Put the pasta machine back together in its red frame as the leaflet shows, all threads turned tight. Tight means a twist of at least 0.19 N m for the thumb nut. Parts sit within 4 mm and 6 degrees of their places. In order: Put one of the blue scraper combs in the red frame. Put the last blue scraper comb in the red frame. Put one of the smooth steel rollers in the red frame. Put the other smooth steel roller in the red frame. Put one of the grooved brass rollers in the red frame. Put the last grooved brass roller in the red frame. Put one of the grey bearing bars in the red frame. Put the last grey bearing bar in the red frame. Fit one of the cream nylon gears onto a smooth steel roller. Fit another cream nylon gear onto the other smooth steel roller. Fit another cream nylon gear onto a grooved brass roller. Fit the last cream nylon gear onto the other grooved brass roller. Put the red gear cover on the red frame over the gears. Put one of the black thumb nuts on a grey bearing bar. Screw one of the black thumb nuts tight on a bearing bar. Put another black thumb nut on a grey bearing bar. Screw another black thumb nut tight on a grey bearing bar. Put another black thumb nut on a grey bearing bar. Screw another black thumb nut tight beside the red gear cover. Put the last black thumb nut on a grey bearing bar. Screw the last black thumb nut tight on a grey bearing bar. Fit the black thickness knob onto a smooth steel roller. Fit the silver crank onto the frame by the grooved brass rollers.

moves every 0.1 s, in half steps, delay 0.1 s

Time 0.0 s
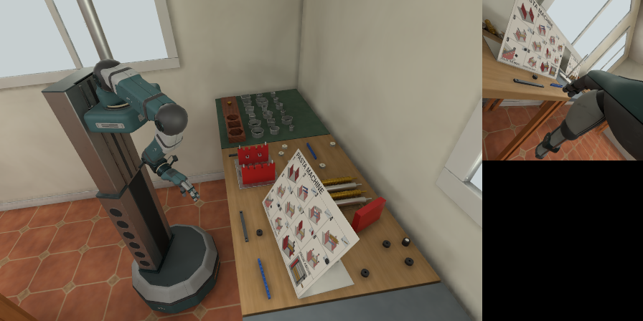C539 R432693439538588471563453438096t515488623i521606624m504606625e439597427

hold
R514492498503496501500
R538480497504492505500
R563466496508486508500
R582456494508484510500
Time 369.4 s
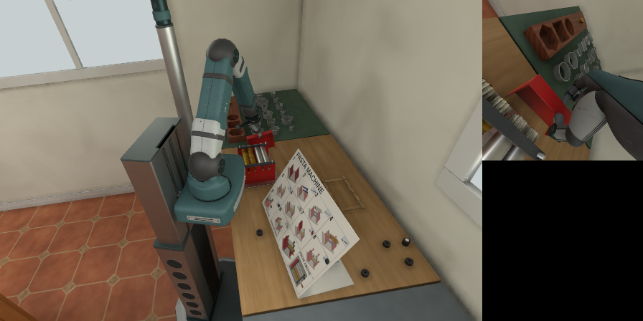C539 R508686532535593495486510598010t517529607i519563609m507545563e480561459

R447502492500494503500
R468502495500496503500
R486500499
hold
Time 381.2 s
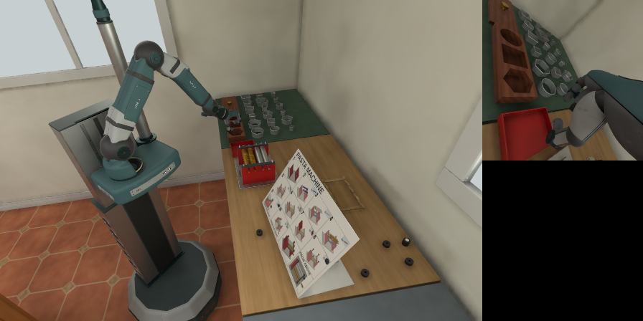C539 R479680547517598509565482574022t516521606i517573607m507543574e416564481

R494500500524526515500
R494500500523524516500
R494502500523524516500
R494502500523524516500
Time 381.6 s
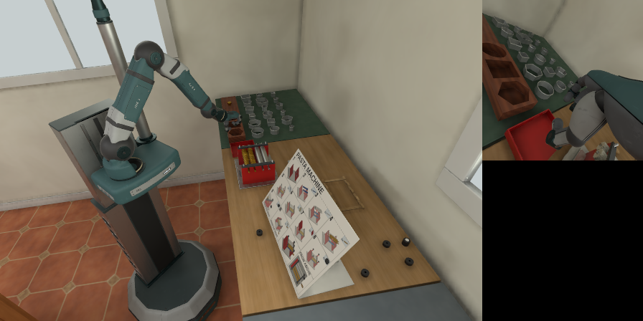C539 R478680547509597523579479557022t516521606i517573607m507543574e416564481

R494502500523524516500
R494502500524524515500
R493502501526524515500
R493500501525522517500
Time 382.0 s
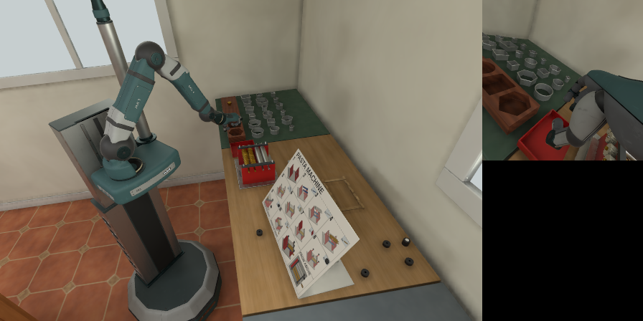C539 R476680548503592540590481538022t516521606i517573607m507543574e417564481

R494502500523522516500
R494502500523520516500
R494502500521516513500
R496502500515512511500
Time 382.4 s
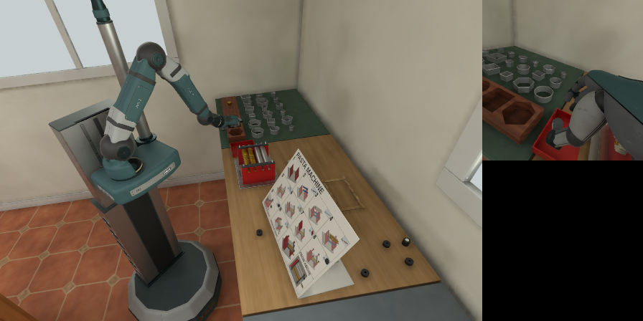C539 R475681549500584555597487521022t516521606i517573607m507543574e418565481

R498500499508508506500
hold
R500500500
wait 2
Rt501498504i500503506m499500505
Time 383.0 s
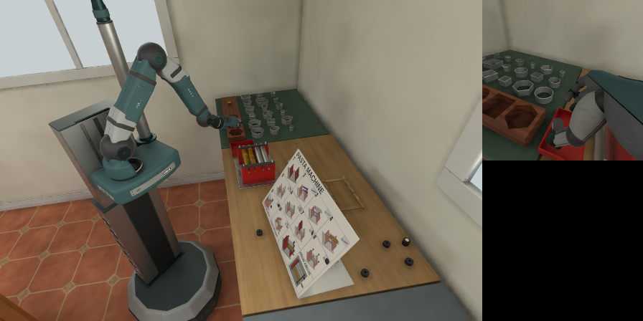C539 R475681549499581559598489516022t516521606i517573607m507543574e418565482

Rt502490513i501514515m499502521
Rt501478517i503525516m498522542
Rt499472512i505526509m500555544
Rt499477504i505514503m501554529
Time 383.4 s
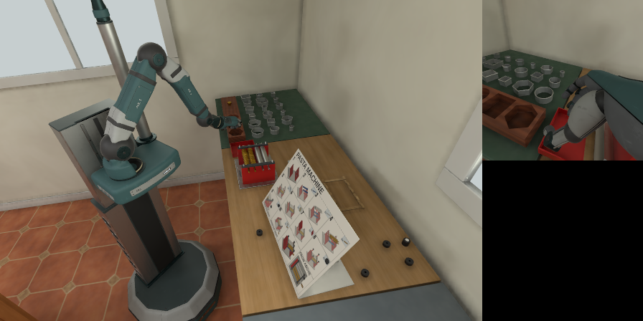C539 R475681549499581559598489516052t518506622i518594624m505553607e418565482

Rt499488500i505504501m502537510
Rt498495499i503503499m501519500
hold
hold
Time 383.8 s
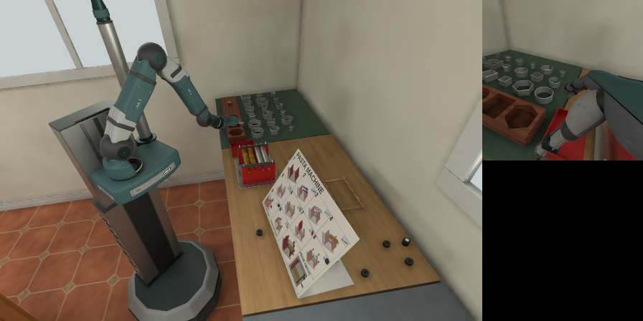C539 R475681549499581559598489516096t516488623i524603625m506603626e418565482

hold
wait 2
B501500502
B506500508
B513500518
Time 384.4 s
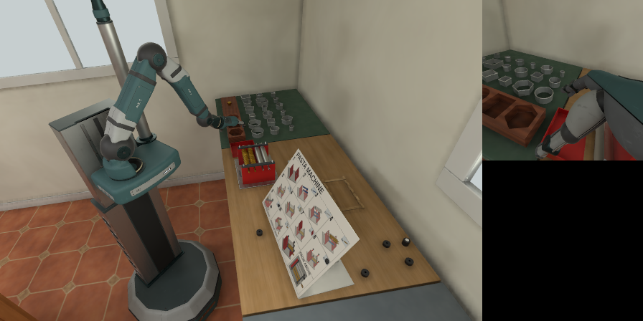C539 R474681549499581559598489516096t515488623i523602626m506607625e418565482

R501500498500500500500 B522501528
R500500500 B530501538
B537501547
B543502555
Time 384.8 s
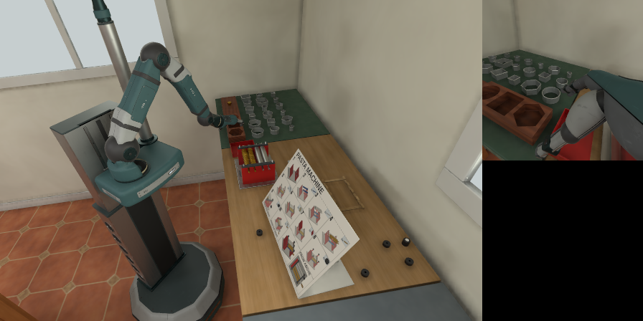C539 R472681553494581559596489524096t515488623i523602626m506607625e422565481

B549503565
R500500500 B553503571
R500500500 B557504575
B559504579
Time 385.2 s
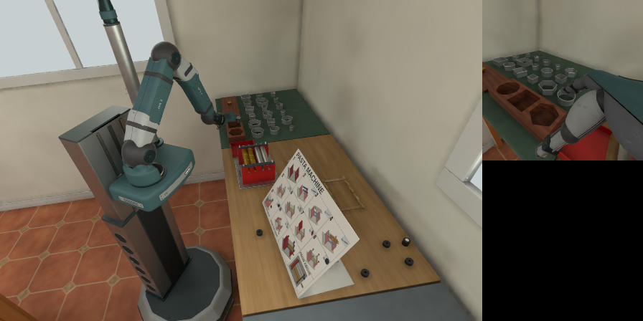C539 R469681560483581557590489542096t515488623i523602626m506607625e432565480

R499500501 B560504582
B560504581
B559505580
B557504578
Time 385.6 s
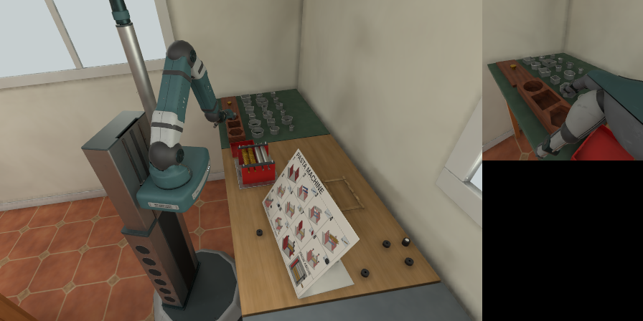C539 R462681567470581551578489562096t515488623i523602626m506607625e445565481

B554504572
B549503566
B544503559
B538502550
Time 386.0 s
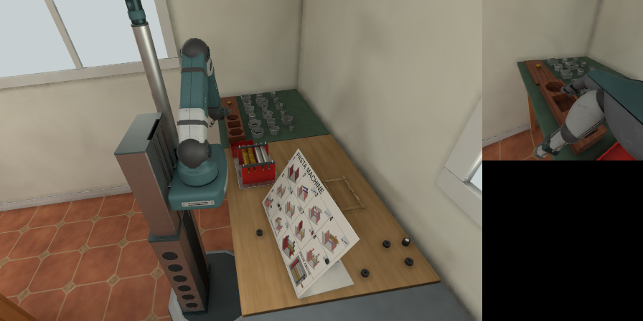C539 R454681573460581543563490577096t515488623i523602626m506607625e456565485

R499500498 B531502541
R502500499 B523502531
B515501520
B507501509
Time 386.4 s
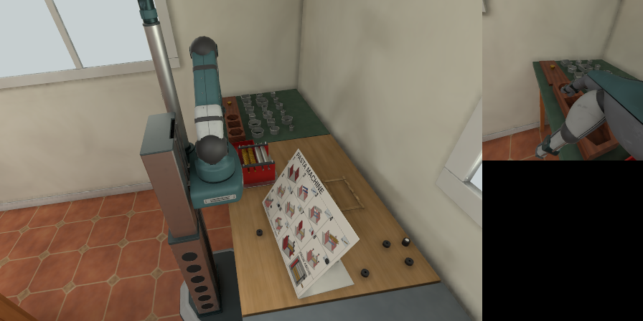C539 R449681575455581538552490585096t515488623i523602626m506607625e463565489

R502500499
hold
hold
hold
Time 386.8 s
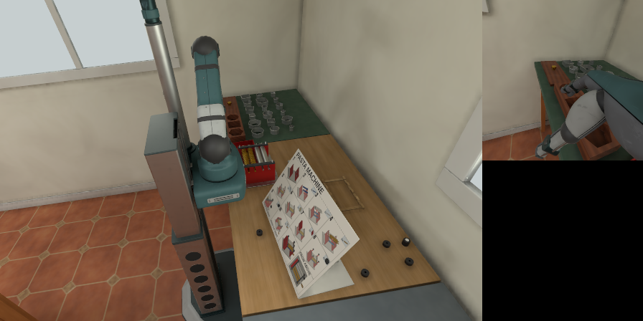C539 R450681576455581538552489585096t515488623i523602626m506607625e464565489

hold
hold
hold
hold
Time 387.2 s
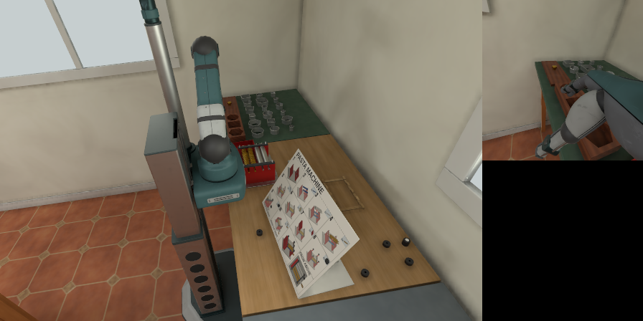C539 R449681576454581537551489585096t515488623i523602626m506607625e464565489

hold
B500500500
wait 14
R505502496494506506500t500510502i500496500m500493500
R511504495486510510500t500518502i500490500m500487500
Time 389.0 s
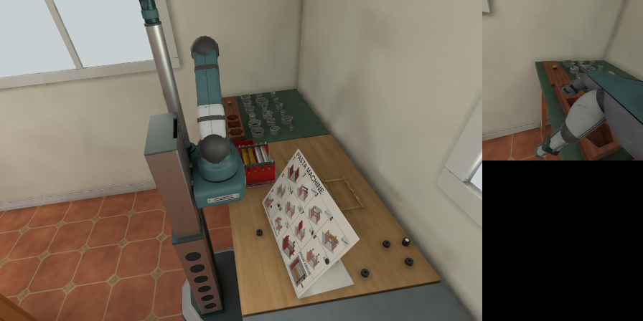C539 R449681576454581537552490585096t515488623i523602625m506606625e464565489

R515506493483516514500m500487500
R518506490480518517500t500512500m500488500
R520508490478522517500t500510500i501493499m500488500
R520508490476522518500t500513500i500490500m500488501
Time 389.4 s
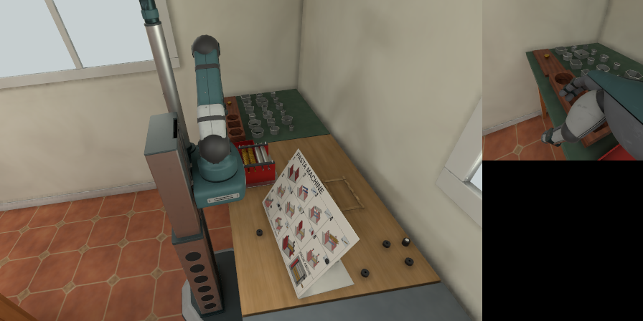C539 R452682574449580532561507579069t515507625i523592626m506590625e465564488

R520508490476524518500t500512500i500489500m500488500
R520508490478524517500t500510500i500489500m500488500
R521508487478524515500t500509500i500489500m500487500
R522508489478524515500t500509500i500488500m500488500
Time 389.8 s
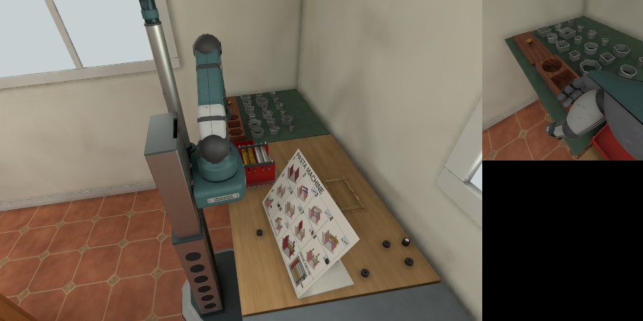C539 R455684571444578528572528564041t515520625i524578626m506575625e466563487

R520508490477526513500t500510500i500487500m500489500
R520510490477526513500t500504500i500494500m500494500
R520508490479526513500t500504500i500494500m500497500
R521508487478526511500t501504499i500497499m500498499
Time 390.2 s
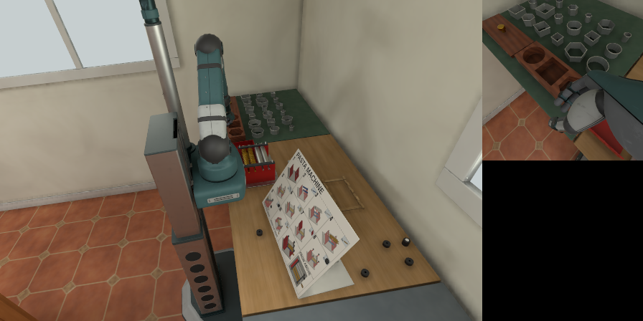C539 R459686569441577526578545543020t515529625i524565626m506563626e468563487

R519508488476526512500t500501500i500498500m500499500
R519508488476528512500t500501500i500499500
R519508488478528509500
R519508488478528509500
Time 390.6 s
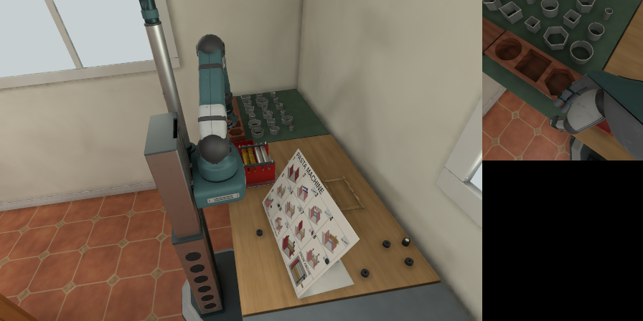C539 R463688566441576526580556519017t515531625i524563626m506562626e469564488

R520508490477528507500
R518508490479528507500
R517508488479528507500
R517508488478528505500
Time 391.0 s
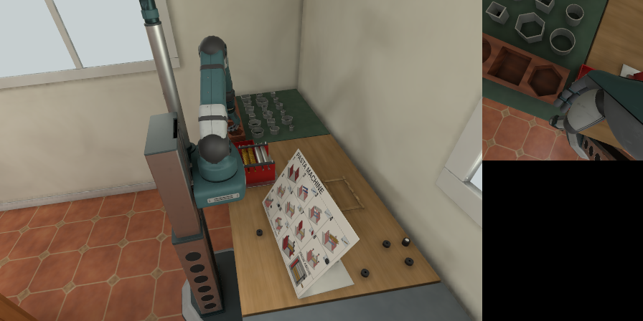C539 R467690564442577526578562489016t515531625i524563626m506562626e471566490

R517508488478530505500
R517508488478530503500
R517508488478528503500
R517508488477528501500
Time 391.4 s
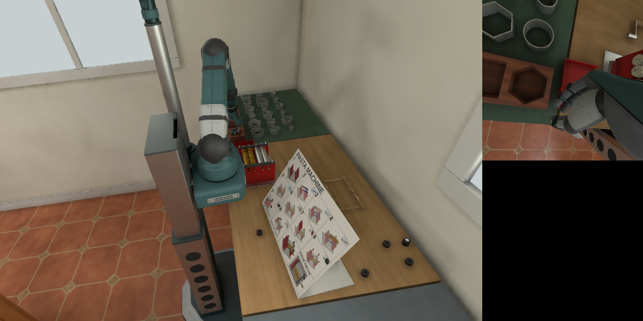C539 R471691562446580526572560466016t515531625i524563626m506562626e472568492

R517508488477530501500
R516508491477530499500
R515508489477528499500
R515508489476528497500
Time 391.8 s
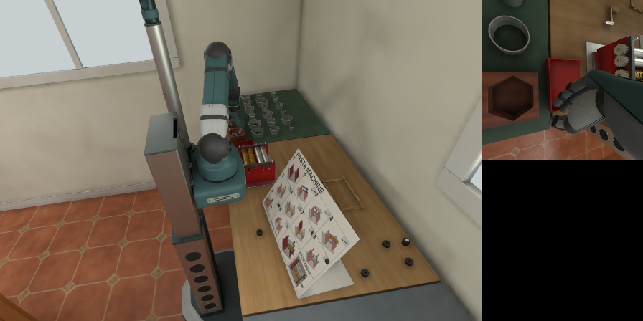C539 R475693559451584523562552442016t515531625i524563626m506562626e473572496

R515508489476528497500
R516508491475528495500
R516508491477528494500
R515508489477528493500
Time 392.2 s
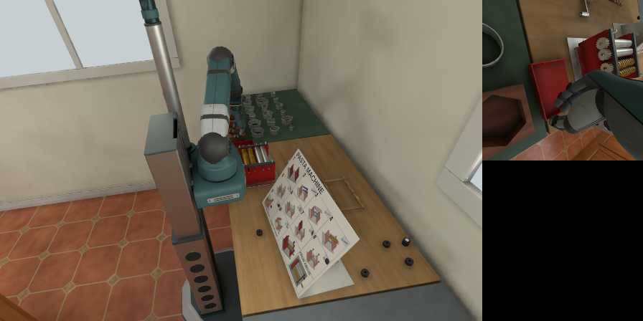C539 R478695557458589517549539422016t515531625i524563626m506562626e475578500

R514508490477526493500
R514508491479524492500
R513506494481520493500
R508504493486514494500
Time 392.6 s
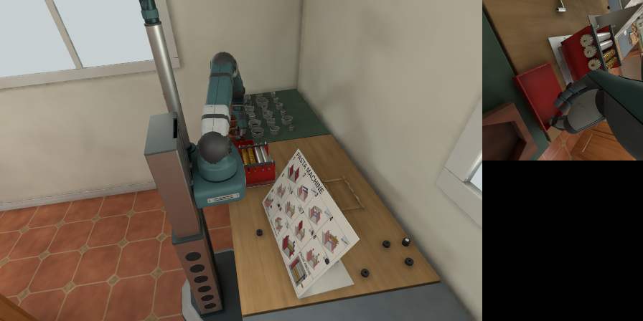C539 R482697555466593510535523409016t515531625i524563626m506562626e477584505

hold
R501502497497502499500
hold
hold
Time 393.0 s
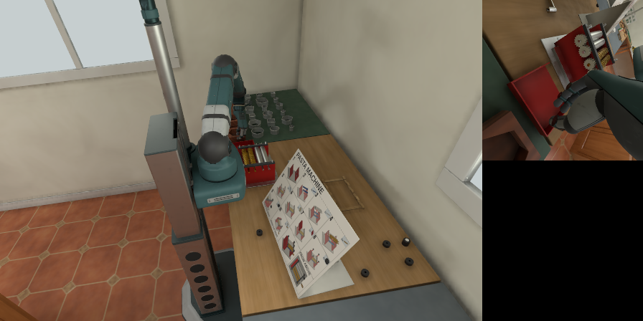C539 R483697554468594507531517406016t515531625i524563626m506562626e478587506

hold
hold
R509518508501500502500
R517538516499500503500
R520546517499500503500
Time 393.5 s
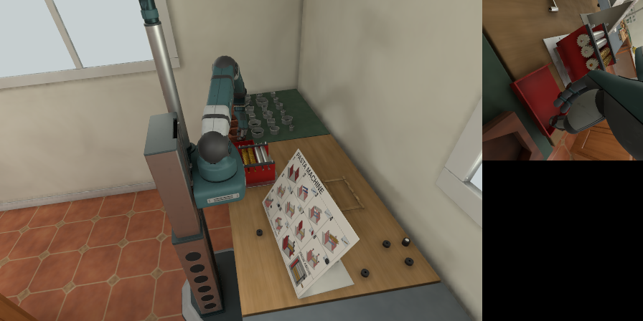C539 R484700555467594507531518407016t515531625i524562626m506562626e478588507

R514542512
R507534508
R502526506
R499524504
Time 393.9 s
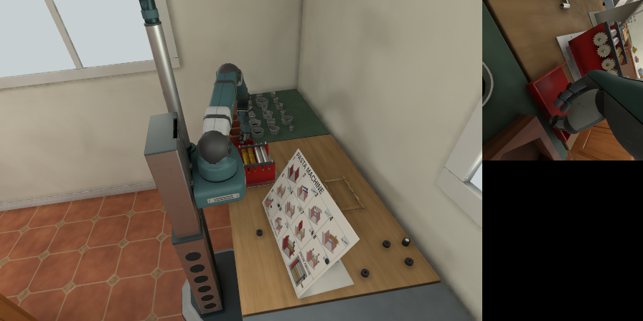C539 R486708558466594506531517406016t515531625i524563626m506562626e480597511

R499522503
R498514501
hold
hold
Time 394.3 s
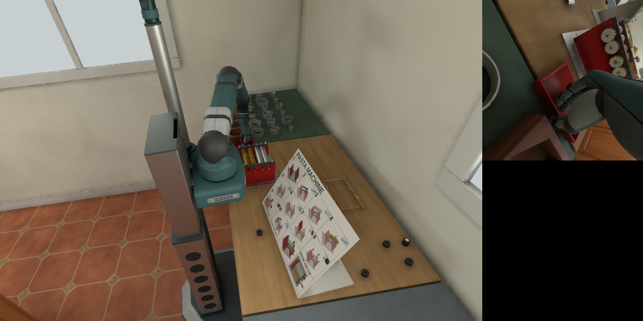C539 R486711558467594507531517406016t515531625i524562626m506562626e480600512

R500500500t500506500i500494500m500495500
hold
Rt500506500i500494500m500494500
Rt500506500i500494500m500494500
Rt500500499i500494500m500494500
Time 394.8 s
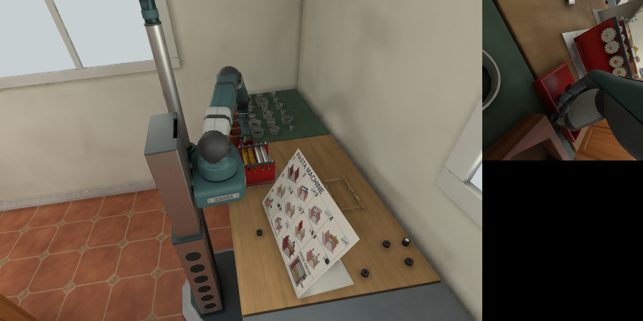C539 R486712558467594507531517406006t515536625i524557626m506557626e480600512

Rt500502499i500497499m500499499
Rt501514495i498493497m500496497
Rt503527489i497490494m499491494
Rt504533484i496485493m499487493
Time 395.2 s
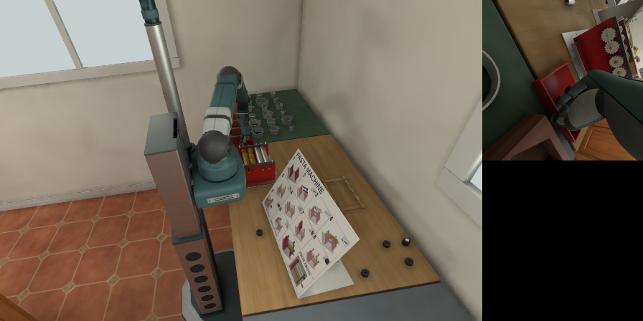C539 R486712558467594507531517406001t515537624i524554626m506553625e480600512

Rt504530485m499488493
R500496500
R501482497i497484493
R501466496
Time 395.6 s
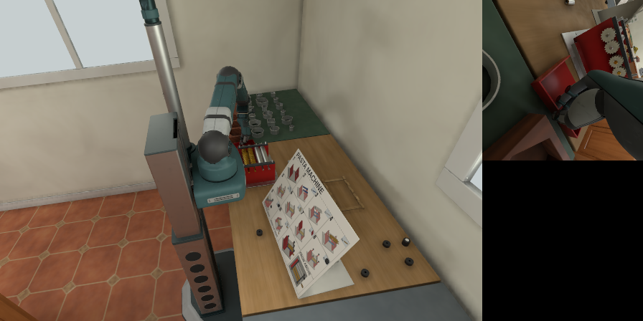C539 R486711558467594506531517406000t515541624i523554625m506552624e480600512

R503454495
R503450495
R503446497i493488494m499486492
R505444496500502500500
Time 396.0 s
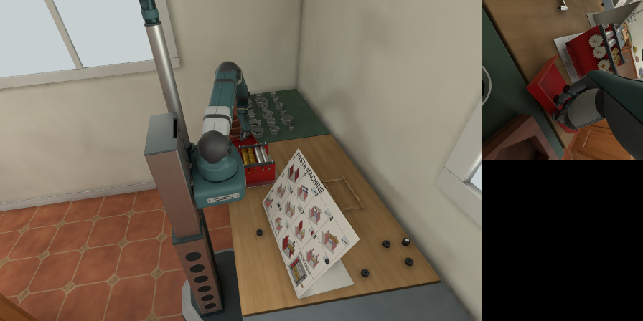C539 R486703557466594507530518406000t515541624i528551625m506553625e480594510

R506444498
R505446496
R506448498
R506450498498502501500
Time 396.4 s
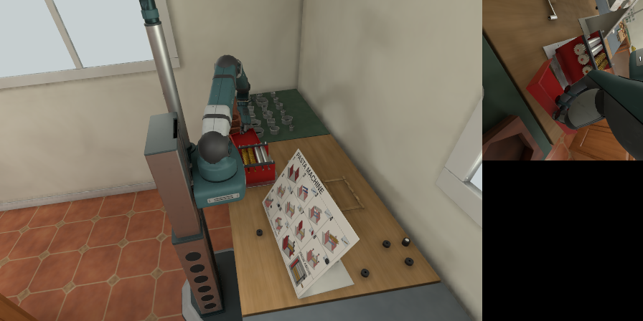C539 R488691557467594507530518406000t515541623i525552625m509554625e480587506

R504458499t505528486m495484490
R504466499
R502470499
R502472499
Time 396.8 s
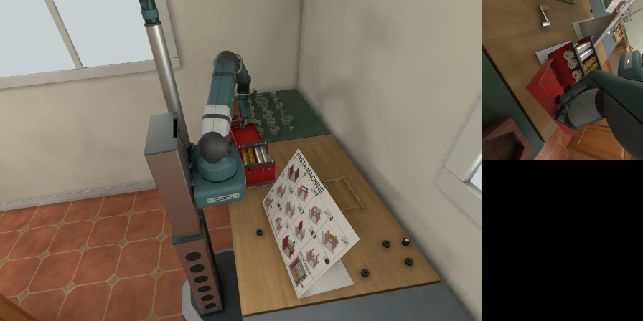C539 R489682557466594507529517406000t515541623i525552625m509554625e480582503

hold
R500494500
hold
Rt506527487m496483490
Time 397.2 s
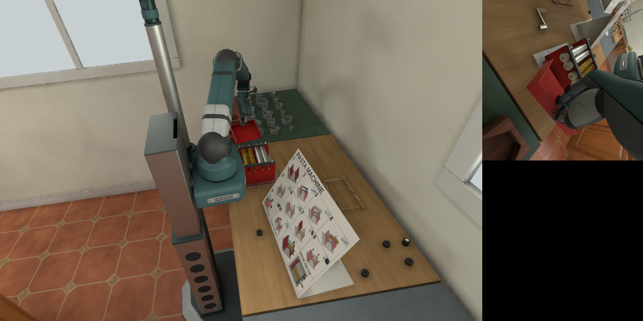C539 R489679557466594507529517406000t515541623i525552625m509554625e480581502

R501500497500502500500
R511500495505506496500
R521500493511508495500
R533498492519512492500
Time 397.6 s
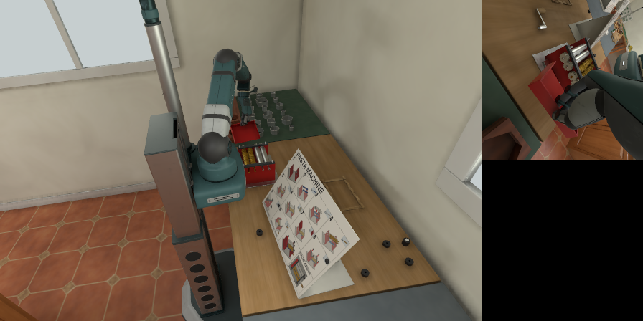C539 R490679557467594509527518406000t515541623i525553625m506553625e481580501

R543498489522516491500
R548500487526520490500
R550500487527522487500
R550500487527524487500
